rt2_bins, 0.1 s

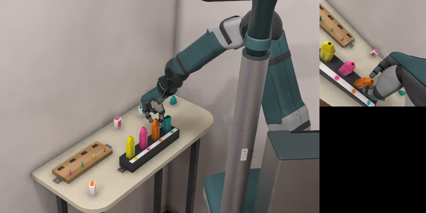R 451 305 105, -7 -16 -98, 72 68 -16, 13, tips 15 27 124, 15 67 125, 7 43 71. Base. Camera -905 455 1083, 82 -10 -56, -10 -99 3

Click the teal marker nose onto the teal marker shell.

0 132 126 140 130 128 126 218 128 128 128 128 128 128 128 128 129 128 128 128
